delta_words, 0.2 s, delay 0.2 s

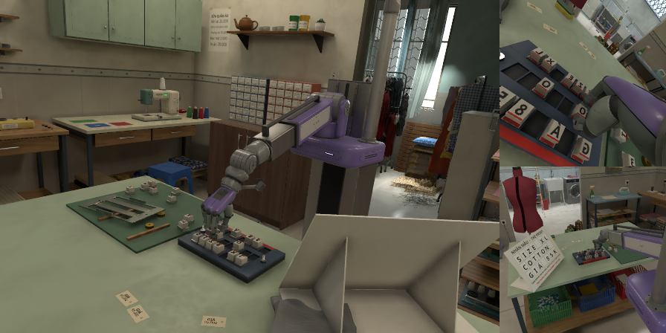R -57 478 939, 0 100 0, -64 0 -77, 3, tips 15 31 121, 16 66 122, 7 33 75, -8 29 69, -17 31 61. Base. Camera 518, 2 27 96, 100 -8 0

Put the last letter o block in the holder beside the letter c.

R right 0 open 4t500498500i500503499m500500500r501500500l500500501 B500500500
